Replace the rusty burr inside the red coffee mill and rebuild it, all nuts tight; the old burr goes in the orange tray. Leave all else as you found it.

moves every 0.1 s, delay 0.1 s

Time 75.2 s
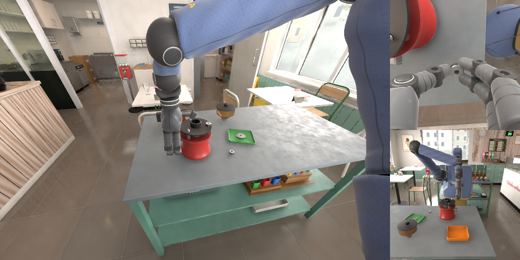C534 R478588344500600500503500400012t500482676i515515677m485517678e582470341

R497543494500543501500e492531525
R498539496500542500500e493530522
R499533498500535500500e495527518
R500523499500521500500
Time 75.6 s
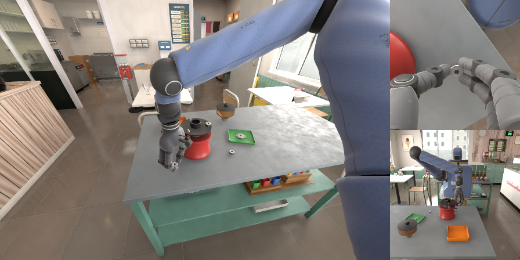C534 R477609342500600500436500423012t500482676i515515677m485517678e577483352

R500515499500509500500
R499510498
R499506499
hold
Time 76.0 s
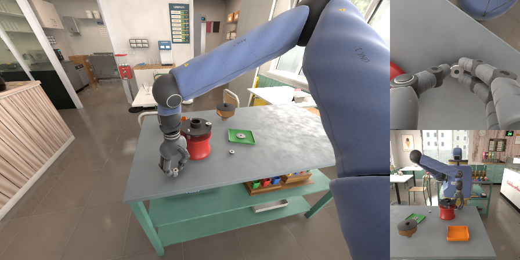C534 R477617341500600499422500438012t500482676i515515677m485517678e576489356

R499499499
hold
hold
Rt500508497i500496499m500493498
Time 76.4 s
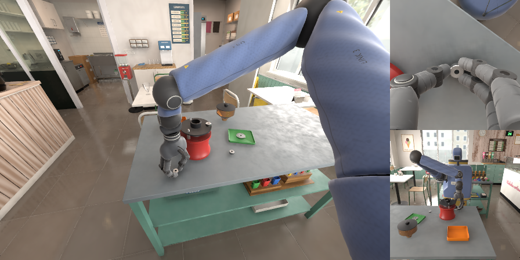C534 R477619342500600500422500437012t500482676i515515677m485517678e576490356

Rt500501500i500499500m500499500
Rt500499500i500501500m500501500
Rt500497500i500502500m500502500
Ri500502500m500502500
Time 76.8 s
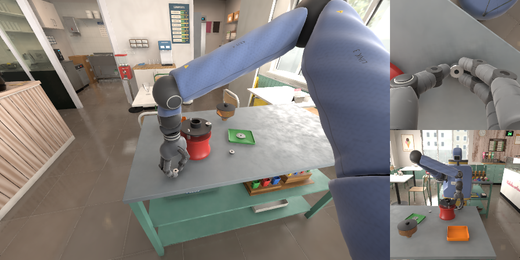C534 R477618342500600500422500437014t500481676i515515678m485518678e576490356

hold
Ri500502500
Rt500501500i500501500
Rt500498500i500503500m500503500
Rt500497500i500505500
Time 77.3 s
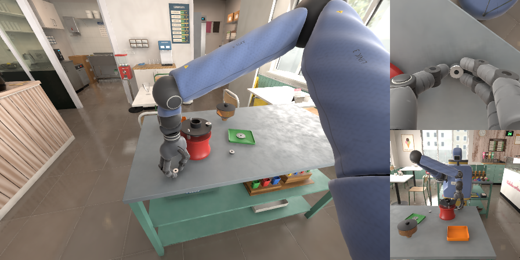C534 R477619342500600500422500437018t500478676i515518678m485520678e576490356

Rm500503500
Ri500504500m500502500
R499497499t500499500
R499490499
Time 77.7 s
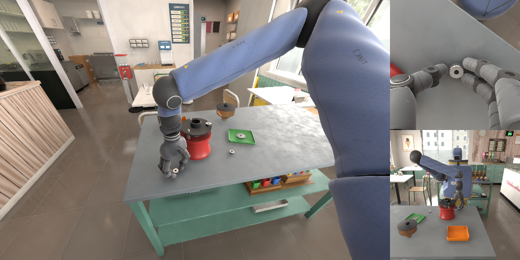C534 R477618342500600500422500437025t500475676i515523678m485523678e576490356

R499480499500501500500m500499500
R500466499500504500500t500504499i500497499m500496499e511481486
R501455500500510500500t500500501i500501500m500499500e514476482
R502448502500518500500t500505499i500497499m500496499e517476480
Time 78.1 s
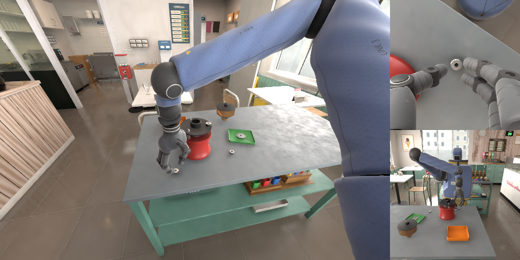C534 R477610341500600500420500439025t500476676i515523677m485523678e578484352

R504447505500525500500t500500501i500500501m500499500e518478480
R507447507500529500500t500502499i500499500m500498499e519480479
R509449509500530499500t500507498i500495499m500495499e518482480
R509456509499529499500t500500501i500501500m500501500e515485483
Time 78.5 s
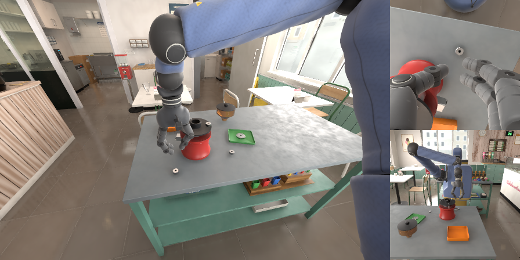C534 R479587344499600500404499471021t500478676i515522678m485520677e586474343

R512465512499530499500t500504499i500497499m500497499e515478477
R520475520500530499500t500496501i500501501m500502501e517475471
R528483527500530499500t500497501e521481473
R534491532500530500500i500500501m500502501e526496484
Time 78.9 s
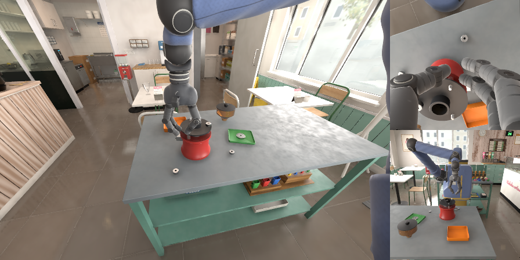C534 R487570352500600500403500522017t500480675i515520677m485519677e593464332

R538497536501530500500e528507494
R539501537501530499500e522501490
R535500534500529499500e516497488
R530499528501529499500e515504495
